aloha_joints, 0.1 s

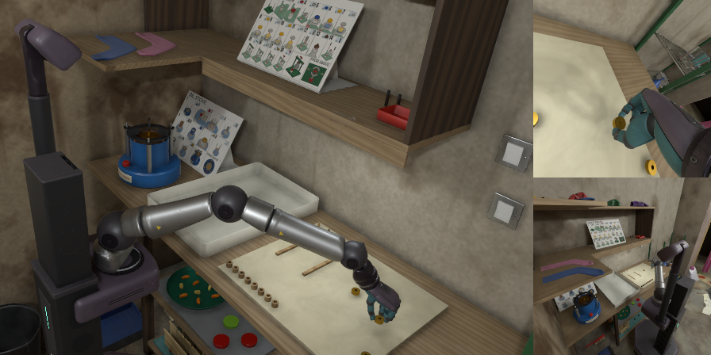R joints 50 65 -3 40 4 39 -3, 557 -589 51, 0 0 -100, 65 -76 0, 11, tips 15 28 124, 15 65 125, 6 43 67, -10 40 60, -21 40 55. Torso joints 565. Base. Camera -427 -1093 1008, 61 64 -46, 75 -66 9
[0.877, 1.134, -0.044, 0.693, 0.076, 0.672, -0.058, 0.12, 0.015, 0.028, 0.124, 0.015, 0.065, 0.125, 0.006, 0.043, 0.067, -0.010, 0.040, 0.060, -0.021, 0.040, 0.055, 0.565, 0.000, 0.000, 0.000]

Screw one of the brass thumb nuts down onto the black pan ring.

[0.834, 0.964, -0.018, 0.944, 0.073, 0.593, -0.093, 0.00, 0.015, 0.032, 0.123, 0.015, 0.061, 0.124, 0.006, 0.044, 0.066, -0.010, 0.041, 0.059, -0.021, 0.040, 0.053, 0.565, 0.000, 0.000, 0.000]
